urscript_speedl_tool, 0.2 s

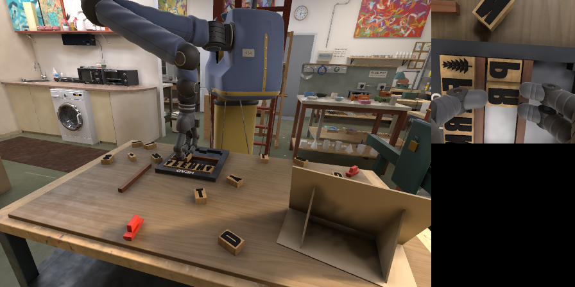R -108 339 745, -5 100 1, 25 0 97, 39, tips 0 -31 159, 15 30 161, -15 30 160. Base. Camera 1266, 1 36 93, 100 -3 0

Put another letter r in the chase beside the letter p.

speedl(in_tool([0.007, -0.002, 0.027, 0.00, 0.02, 0.00]), a=5)
rq_move(214)
set_thumb([0.000, -0.005, 0.005])
set_index([0.000, 0.005, 0.002])
set_middle([0.000, 0.005, 0.002])
set_base([0.000, 0.000, 0.00])
